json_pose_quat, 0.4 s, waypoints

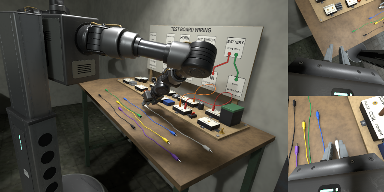R 384 -281 25, 28 64 -72, 92 -40 0, 20. L 468 348 273, 26 -46 -85, -87 -50 0, 20. Base. Camera -444 -828 415, 78 53 -33, 58 -81 6
{"right": {"position": [0.384, -0.281, 0.025], "rotation": [0.208, -0.775, -0.508, -0.314], "gripper": 0.020}, "left": {"position": [0.468, 0.348, 0.273], "rotation": [0.139, 0.832, -0.482, 0.238], "gripper": 0.020}, "base": [0.000, 0.000, 0.000]}

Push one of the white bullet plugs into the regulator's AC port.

{"right": {"position": [0.385, -0.281, 0.017], "rotation": [0.208, -0.775, -0.508, -0.315]}, "left": {"rotation": [0.140, 0.832, -0.480, 0.238]}}
